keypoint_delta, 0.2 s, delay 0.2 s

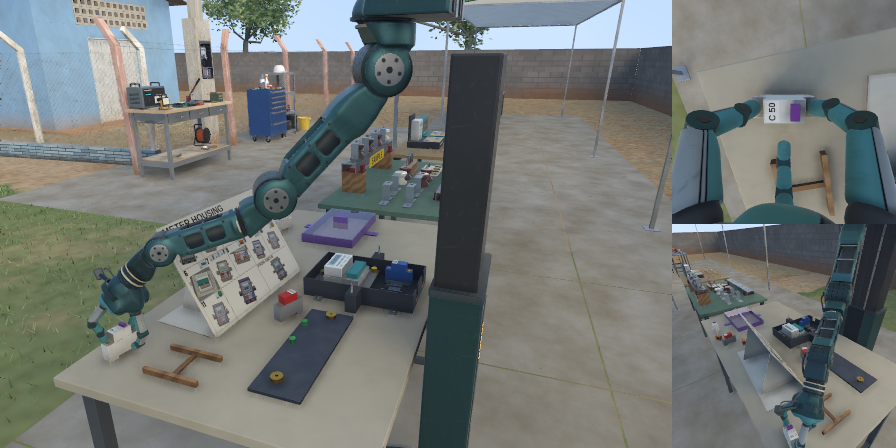R -487 590 896, -24 96 15, 86 14 48, 63, tips 0 -40 152, 35 20 153, -34 20 152. Base. Camera 646, 0 34 94, 100 0 0

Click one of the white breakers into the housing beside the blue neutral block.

R500500500518503510483497490t500511500i490494499m509495499 B500500500
